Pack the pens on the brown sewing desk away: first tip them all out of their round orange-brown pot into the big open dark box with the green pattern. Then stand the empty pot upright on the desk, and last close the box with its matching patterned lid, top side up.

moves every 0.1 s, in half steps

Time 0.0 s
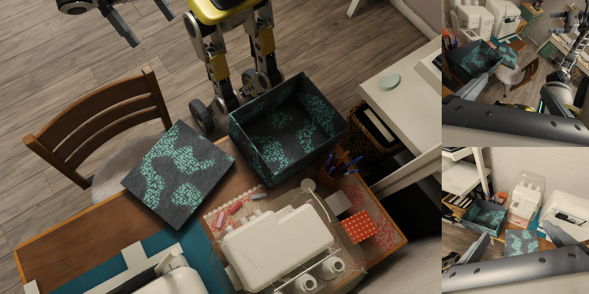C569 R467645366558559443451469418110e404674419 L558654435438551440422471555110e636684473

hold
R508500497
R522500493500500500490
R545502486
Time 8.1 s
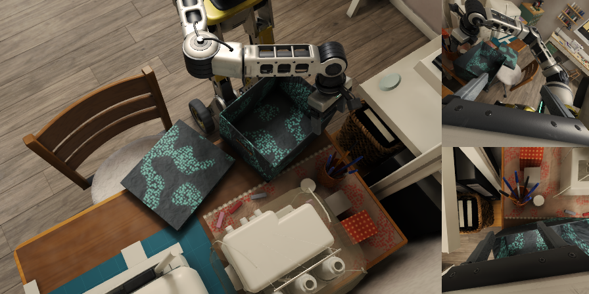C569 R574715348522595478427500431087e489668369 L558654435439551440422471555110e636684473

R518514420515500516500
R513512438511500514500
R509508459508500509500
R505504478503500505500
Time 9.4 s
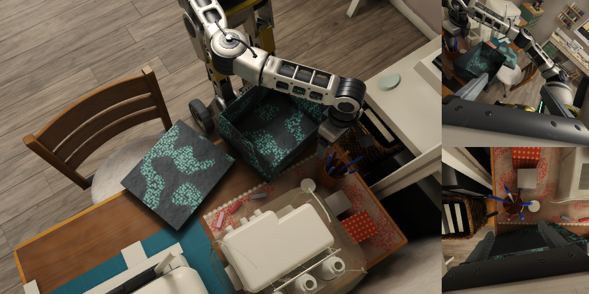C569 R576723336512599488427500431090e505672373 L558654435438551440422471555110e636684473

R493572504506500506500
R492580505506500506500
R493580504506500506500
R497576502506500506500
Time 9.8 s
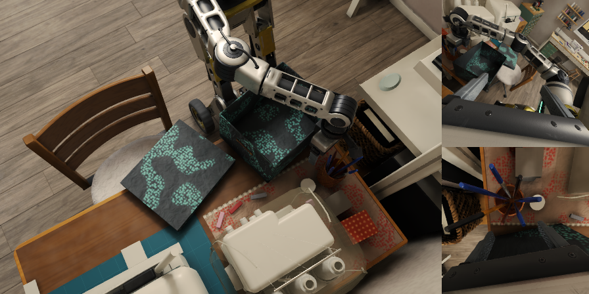C569 R575740337507599492427500431090e506680374 L558654435438551440422471555110e636684473

R500570500505500504500
R501560497502500503500
R504550495
R507542493496500498500
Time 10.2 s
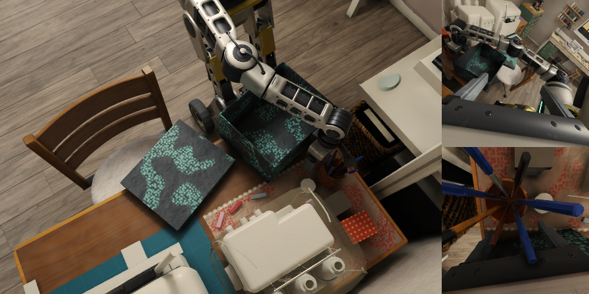C569 R575752336505600494428500431090e511686377 L558654435438551440422471555110e636684473

R510534489493500493500
R514520481484500486500
R523508473477502479500
R527502471474500474500
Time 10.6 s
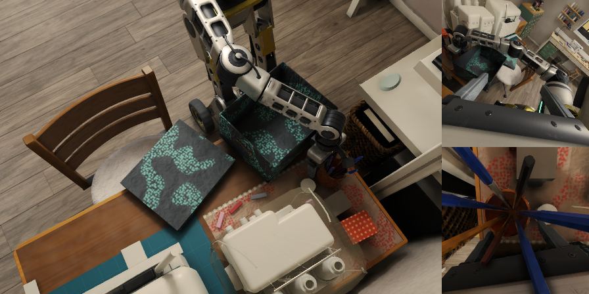C569 R579756332517597481427500432090e508689376 L558654435438551440422471555110e636684473

R528498470474500474500
R528494470472500475500
R528492473473500477500
R521494477480500480500
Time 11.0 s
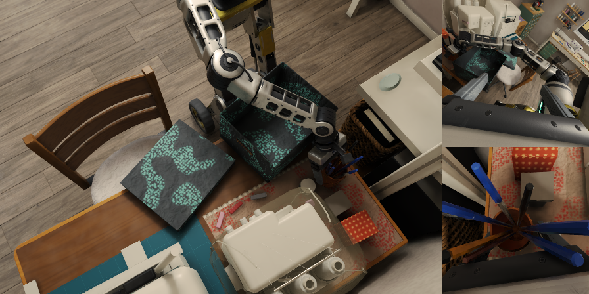C569 R585755326533587464427499431090e502690373 L558654435438551440422471555110e636684473

R517494482485500484500
hold
hold
R500500500499500498500
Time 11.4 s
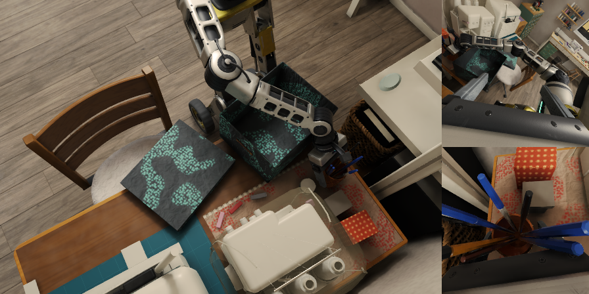C569 R587754324538583459427500432090e501691373 L558654435438551440422471555110e636684473

R500500500499500498489
R500500500
hold
hold
R500500500500500500460
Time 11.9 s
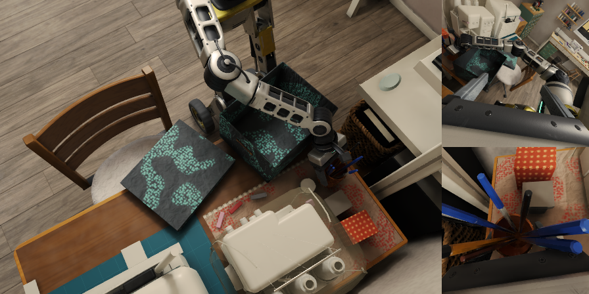C569 R587754324538583459427500432079e501691373 L558654435438551440422471555110e636684473

R500500500500500500460
R500500500500500500490
R500500500500500500490
R500500500500500500490
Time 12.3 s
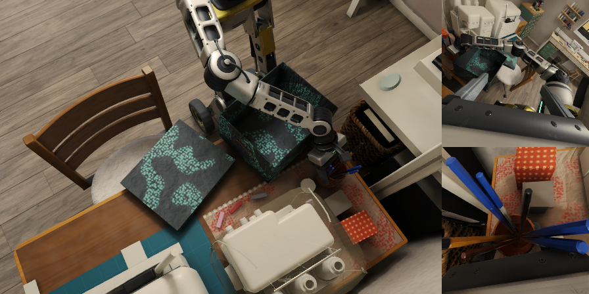C569 R587754324538583459427500432068e501691373 L558654435438551440422471555110e636684473

hold
hold
hold
hold
R500488500
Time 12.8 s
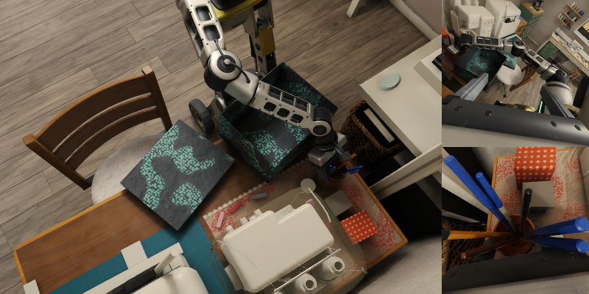C569 R587754324538583459427500432068e501691373 L558654435438551440422471555110e636684473

R500474500
R502446499
R500424500
R500406500
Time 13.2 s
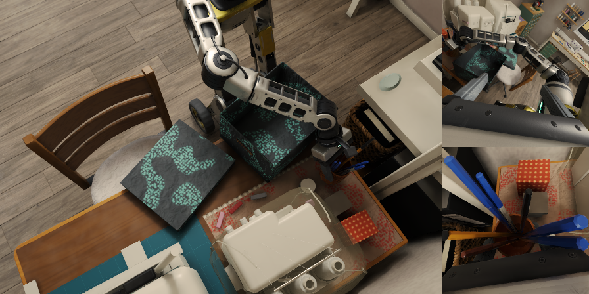C569 R587742324538583459427500432068e499686371 L558654435438551440422470555110e636684473

R500400500
R498396501
R496398505
R491408508e489446498
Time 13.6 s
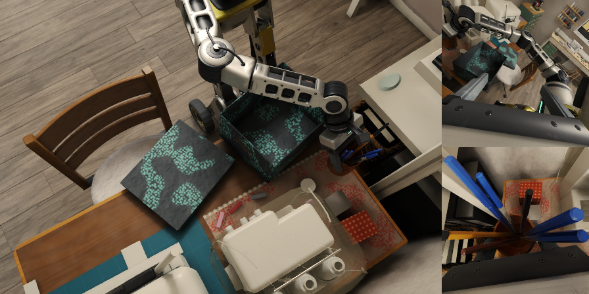C569 R586720325538583459427500431068e497675370 L558654435438551440422470555110e636684473

R490424511e487456499
R489446509
R493468507
R497484502
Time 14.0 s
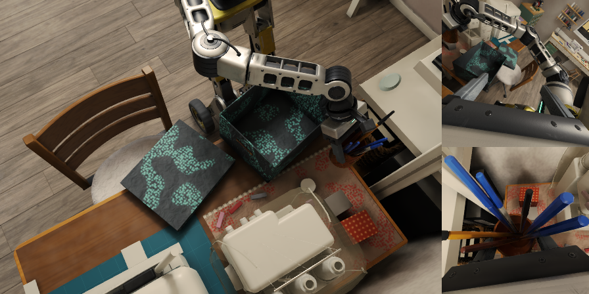C569 R584710326538583459427500432068e494669370 L558654435438551440422471555110e636684473

R498494501
hold
hold
R495500503496494500500
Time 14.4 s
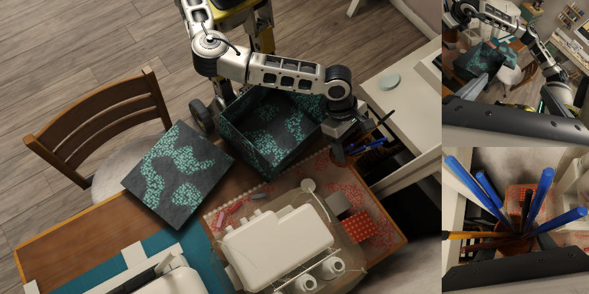C569 R584710326539583459427500431068e494668370 L558654435438551440422470555110e636684473

R487498506491486501500
R476498511485474502500
R466496517479464504500
R457498522474456504500
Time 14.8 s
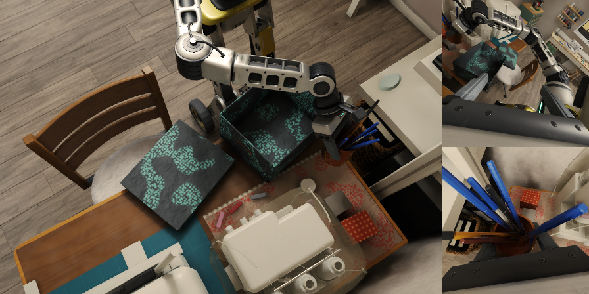C569 R578710329546578457444488418068e484669368 L559654435438551440422470555110e636684473

R452498525471452507500
R451498527469450510500
R451496527468448513500
R450496529467450516500
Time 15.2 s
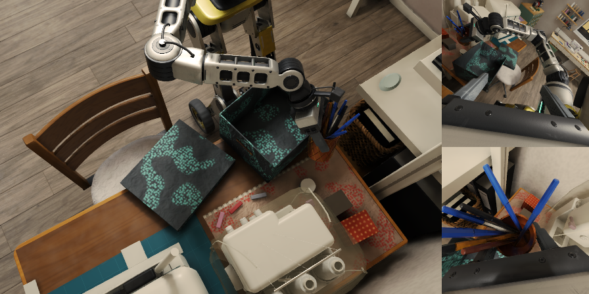C569 R568709335556572459479465409068e467669368 L558654435438551440422470555110e636684473

R448498530467452519500
R449498528467454523500e446486513
R449498528467456526500
R449502528465458527500
